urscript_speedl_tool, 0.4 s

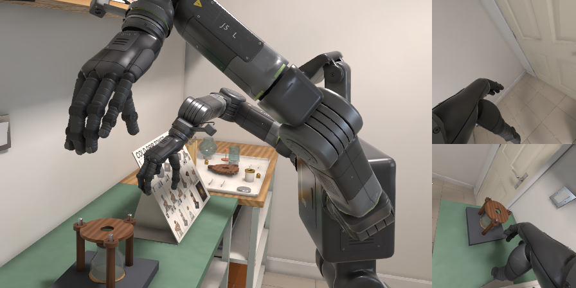R -123 394 1129, -2 100 -1, -79 -2 -61, 68, tips 15 5 124, 24 88 126, 6 88 126, -10 40 66, -22 39 59. L -138 132 580, 0 100 0, 44 0 90, 96, tips 15 12 123, 21 -106 124, 4 -106 125, -13 -107 122, -28 -104 102. Base. Camera 597, 1 23 97, 100 -6 0

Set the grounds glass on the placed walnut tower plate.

speedl(in_tool([-0.002, -0.002, 0.002, 0.00, 0.00, 0.00]), a=5) # right
rq_move(76) # right
set_thumb([0.000, 0.000, 0.000]) # right
set_index([0.000, 0.000, 0.000]) # right
set_middle([0.000, 0.000, 0.000]) # right
set_ring([0.000, 0.000, 0.000]) # right
set_little([0.000, 0.000, 0.000]) # right
speedl(in_tool([0.000, 0.004, -0.003, 0.00, 0.00, 0.00]), a=5) # left
rq_move(0) # left
set_thumb([0.000, 0.000, 0.000]) # left
set_index([0.000, 0.000, 0.000]) # left
set_middle([0.000, 0.000, 0.000]) # left
set_ring([0.000, 0.000, 0.000]) # left
set_little([0.000, 0.000, 0.000]) # left
set_base([-0.038, -0.092, 0.000])
